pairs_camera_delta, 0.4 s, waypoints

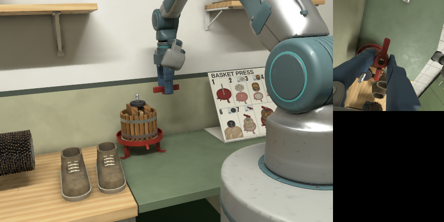R 6 -74 1150, 4 96 26, 42 22 -88, 33. Base. Camera 470, -4 -96 -26

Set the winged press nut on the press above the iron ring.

position x=-73 y=-23 z=+1 rotation rx=-1.2 ry=-30.8 rz=-8.1 grip=-10 | base forward=+0 left=+0 turn_left=+0.0
